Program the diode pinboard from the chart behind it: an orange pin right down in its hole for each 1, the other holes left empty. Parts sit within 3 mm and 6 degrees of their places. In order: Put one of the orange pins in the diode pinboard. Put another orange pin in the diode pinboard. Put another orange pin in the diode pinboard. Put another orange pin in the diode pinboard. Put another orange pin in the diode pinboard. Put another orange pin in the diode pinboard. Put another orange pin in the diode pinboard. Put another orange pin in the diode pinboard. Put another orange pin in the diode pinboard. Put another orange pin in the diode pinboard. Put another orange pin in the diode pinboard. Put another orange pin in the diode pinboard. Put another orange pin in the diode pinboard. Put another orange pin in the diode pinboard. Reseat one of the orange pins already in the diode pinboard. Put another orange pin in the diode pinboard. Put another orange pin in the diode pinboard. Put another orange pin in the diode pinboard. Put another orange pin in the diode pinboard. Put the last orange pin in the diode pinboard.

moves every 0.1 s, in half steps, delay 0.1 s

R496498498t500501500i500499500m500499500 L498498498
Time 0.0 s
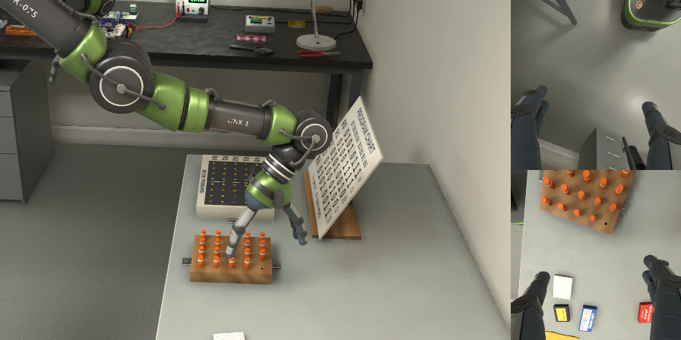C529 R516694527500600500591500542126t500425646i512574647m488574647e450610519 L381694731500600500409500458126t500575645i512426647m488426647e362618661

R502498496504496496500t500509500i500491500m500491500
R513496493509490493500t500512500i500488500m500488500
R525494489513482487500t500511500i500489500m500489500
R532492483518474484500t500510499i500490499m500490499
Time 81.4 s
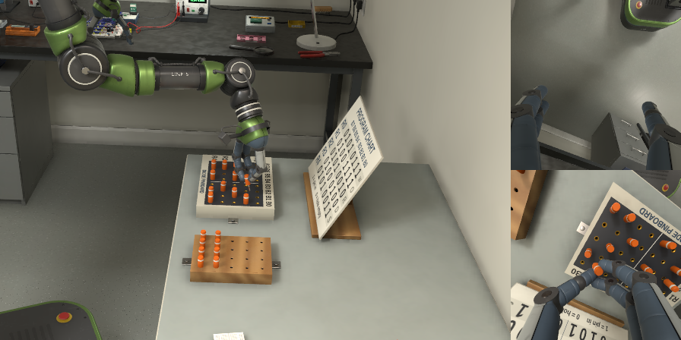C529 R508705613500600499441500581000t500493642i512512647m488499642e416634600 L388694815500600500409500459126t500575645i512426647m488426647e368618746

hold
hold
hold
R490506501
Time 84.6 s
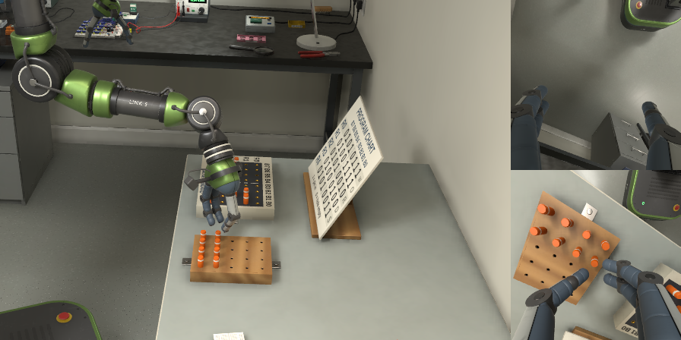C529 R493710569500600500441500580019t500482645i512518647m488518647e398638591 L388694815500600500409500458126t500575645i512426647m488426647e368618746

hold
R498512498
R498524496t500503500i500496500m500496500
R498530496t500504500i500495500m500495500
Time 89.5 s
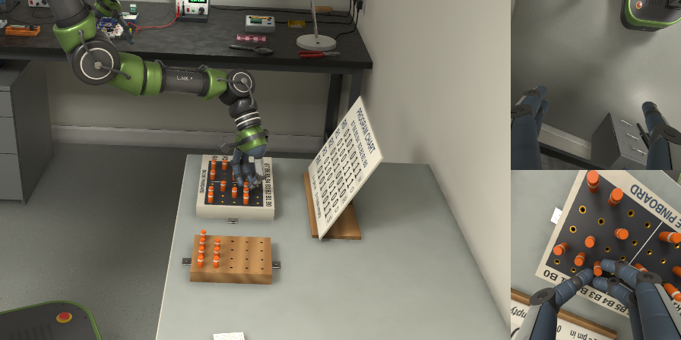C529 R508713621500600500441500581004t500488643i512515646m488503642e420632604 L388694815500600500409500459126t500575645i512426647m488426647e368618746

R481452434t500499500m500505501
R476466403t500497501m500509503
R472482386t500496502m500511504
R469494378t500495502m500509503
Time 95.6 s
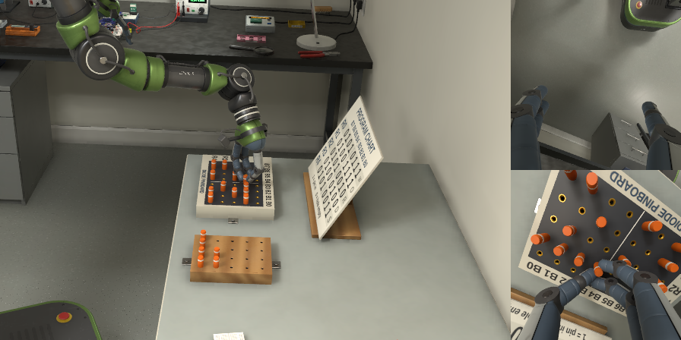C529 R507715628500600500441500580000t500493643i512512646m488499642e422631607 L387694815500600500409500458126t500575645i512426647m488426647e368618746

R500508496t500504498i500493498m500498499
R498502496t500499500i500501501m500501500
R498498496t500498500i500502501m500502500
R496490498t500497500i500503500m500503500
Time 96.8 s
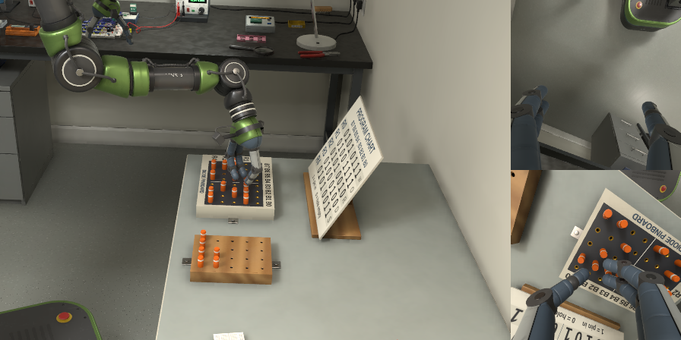C529 R504705610500600500441500581018t500482645i512518646m488516646e413635600 L388694815500600500409500458126t500575645i512426647m488426647e368618746

R474500370
R474500370
R472500370
R474500370
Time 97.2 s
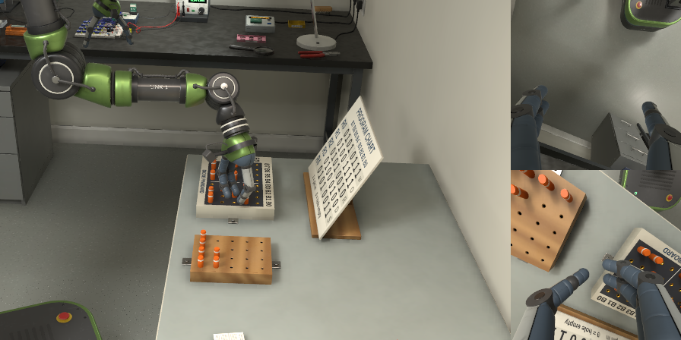C529 R500705588500600500441499581018t500482645i512518646m488517646e405637594 L388694815500600500409500459126t500575645i512426647m488426647e368618746

R474500370
R474502370
R475510377
R478518389
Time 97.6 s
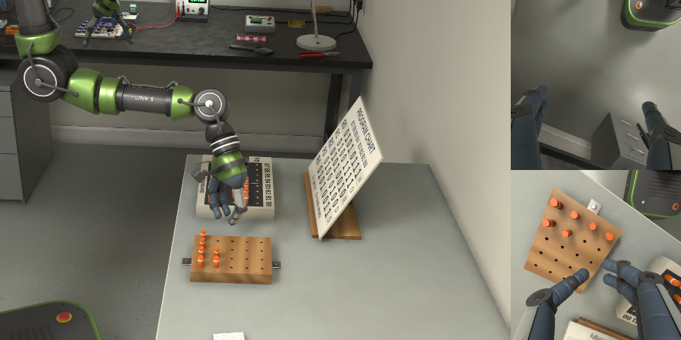C529 R495706566500600501441499581018t500482645i512517646m488517646e400638591 L388694815500600500409500459126t500575645i512426647m488426647e368618746

R483526420
R489530451
R494522477
hold
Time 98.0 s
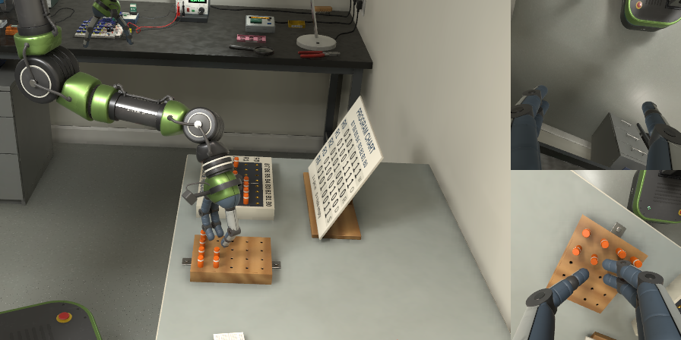C529 R493710553500600500441499581018t500482645i512517646m488517646e400638589 L388694815500600500409500459126t500575645i512426647m488426647e368618746

R498502498
hold
hold
hold
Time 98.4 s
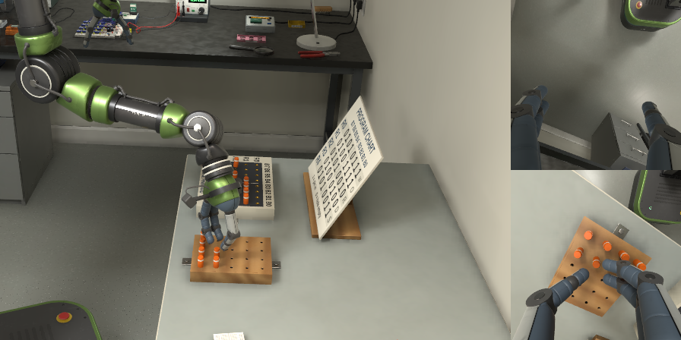C529 R493711553500600500441500581018t500482645i512517646m488517646e401638589 L388694815500600500409500459126t500575645i512426647m488426647e368618746

R498510500
R498522500t500503500i500496500m500497500
R498528500t500504500m500496500
R500526498i500495500
R498518498t500504500i500495500m500496500
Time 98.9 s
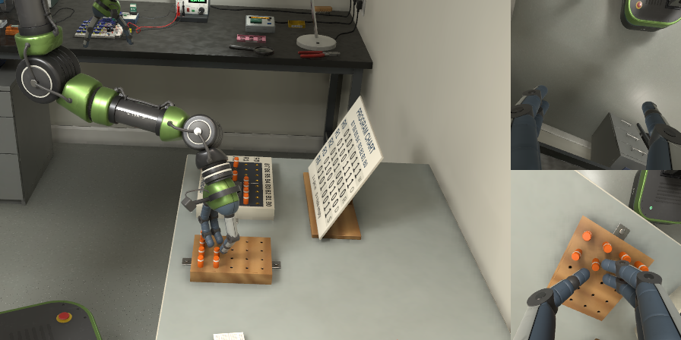C529 R493714553500600500441500581014t500484645i512515646m488515646e401637589 L388694815500600500409500459126t500575645i512426647m488426647e368618746

R498512498t500502500i500498500m500499500
Rt500508497i500494498m500494498
R498500500t500501500i500498500m500499500
R498492500t500506498i500494498m500495499
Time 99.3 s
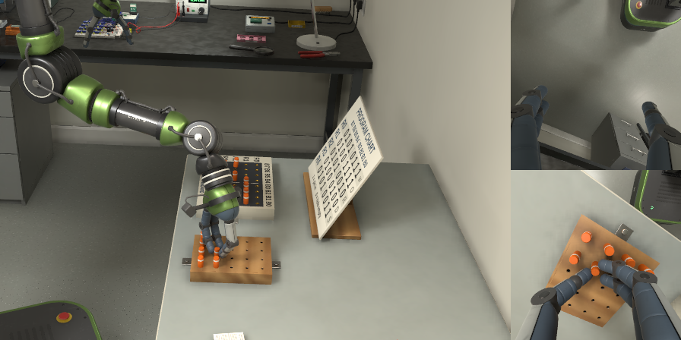C529 R493716553500600500441500581007t500488645i512512646m488512646e402637589 L388694815500600500409500459126t500575645i512426647m488426647e368618746

R498480500t500509496i500490496m500493498
R498460498t500510495m500493497
R500444502t500510495i500488495m500494497
R504434523t500517491i500482491m500491495
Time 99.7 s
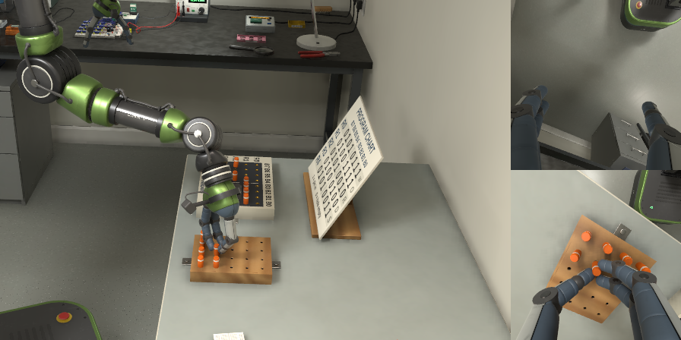C529 R493713553500600500441500581001t500490644i512511646m488505644e401637589 L388694815500600500409500459126t500575645i512426647m488426647e368618746

R507434549t500518490i500479489m500490495
R511450584t500518490i500477489
R514472608t500517491
R519490625t500516492i500476488
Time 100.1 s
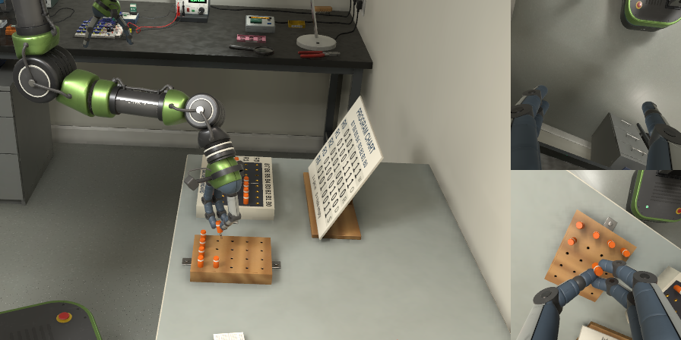C529 R494703560500600500441500581000t500493642i512512647m488500641e399638590 L388694815500600500409500459126t500575645i512426647m488426647e368618746

R520496629
R520498629
R518500629
R520500629
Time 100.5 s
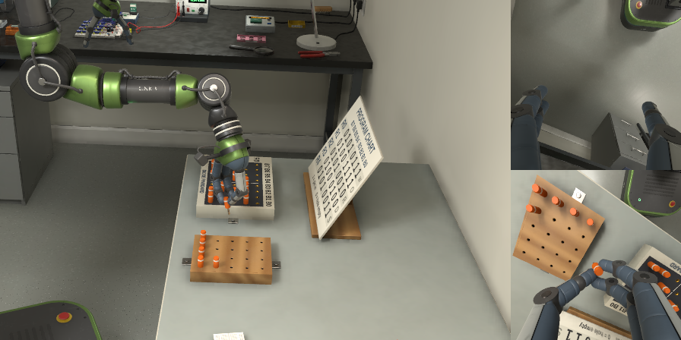C529 R497701582500600499441500581000t500493642i512512647m488500641e401638592 L388694815500600500409500459126t500575645i512426647m488426647e368618746

R518500631
R520498629
R518498629
R520498629
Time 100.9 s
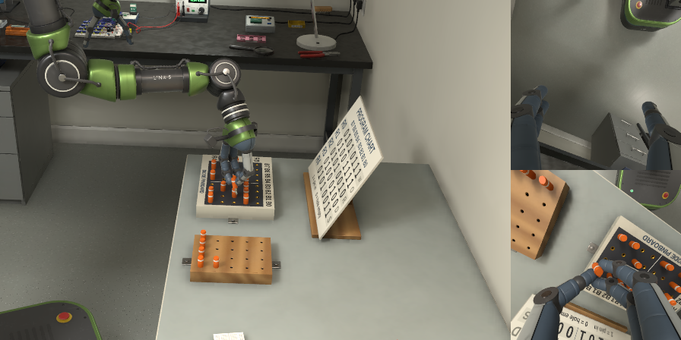C529 R501701605500600499441501581000t500493642i512512647m488500641e407636597 L388694815500600500409500459126t500575645i512426647m488426647e368618746

R520498629i500475487
R520500629
R518502629
R517510623
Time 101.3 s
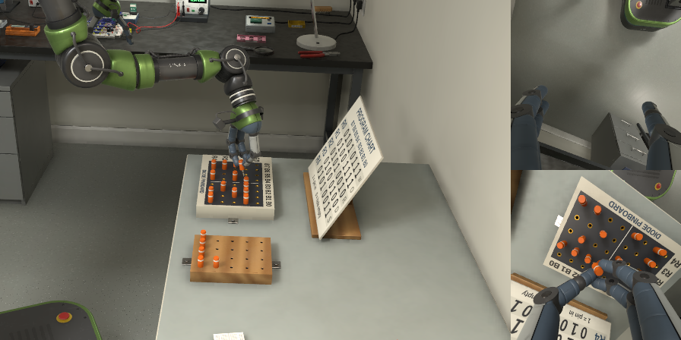C529 R504702627500600499441501581000t500493642i512512647m488500641e416633605 L388694815500600500409500459126t500575645i512426647m488426647e368618746

R514520608t500515493
R510530576
R505532543
R502524514
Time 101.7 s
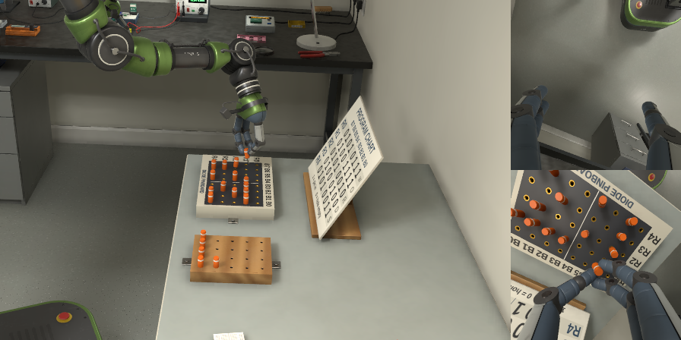C529 R507705647500600499441500581000t500493643i512512647m488500641e426628615 L388694815500600500409500459126t500575645i512426647m488426647e368618746

Ri500474486m500493497
hold
R498500498
hold
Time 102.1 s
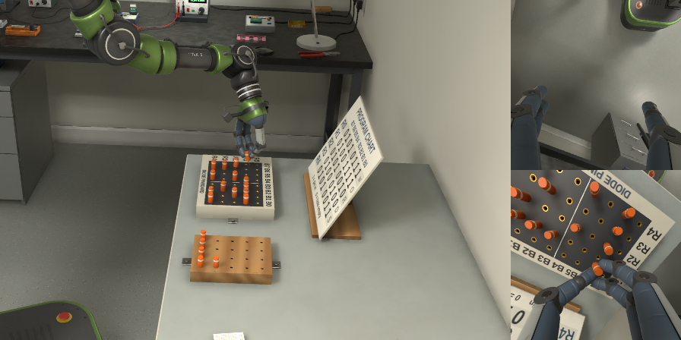C529 R508708649500600500441500581000t500493643i512512647m488499641e428626617 L388694815500600500409500459126t500575645i512426647m488426647e368618745

hold
R492506501
R483512504
R483518504
